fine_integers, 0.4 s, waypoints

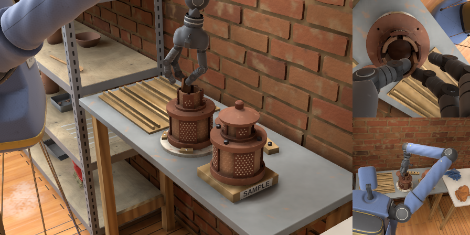R 637 -136 223, -15 2 -99, -89 43 14, 13, tips 0 -12 176, 15 38 178, -15 9 176. Base. Camera 332 -1576 826, 16 88 -45, 98 -20 -3
63730,-13607,22332,16110,-25590,-1488,1291,0,-1170,17588,1517,3835,17787,-1517,906,17643,0,0,0

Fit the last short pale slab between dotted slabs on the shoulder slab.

63623,-13372,20243,16122,-25613,-1509,902,0,-965,17488,1517,3784,17783,-1517,564,17514,-5,-3,-8
